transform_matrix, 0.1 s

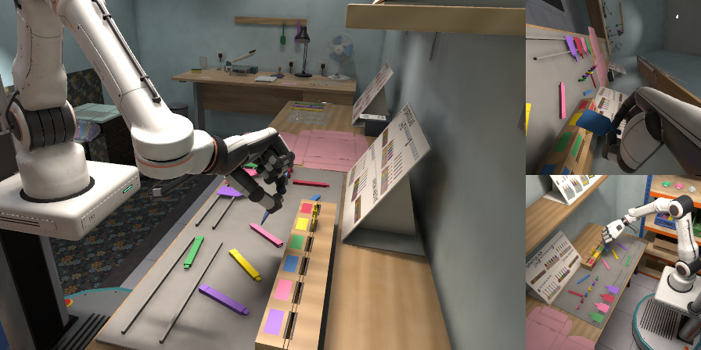R 658 -63 970, 70 20 -69, -3 97 25, 1, tips 26 50 153, 26 81 156, 9 64 89, -14 62 79, -31 59 72. Base. Camera 743 -712 1315, -18 89 -42, 98 21 3
matrix: -0.715 -0.031 0.698 0.658 0.154 0.967 0.201 -0.063 -0.682 0.251 -0.687 0.970; gripper: 0.001; thumb: 0.026 0.050 0.153; index: 0.026 0.081 0.156; middle: 0.009 0.064 0.089; ring: -0.014 0.062 0.079; little: -0.031 0.059 0.072
base: 0.000 0.000 0.000

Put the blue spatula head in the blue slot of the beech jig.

matrix: -0.546 -0.026 0.837 0.691 0.137 0.983 0.120 -0.101 -0.827 0.180 -0.533 0.976; gripper: 0.000; thumb: 0.029 0.066 0.146; index: 0.029 0.065 0.147
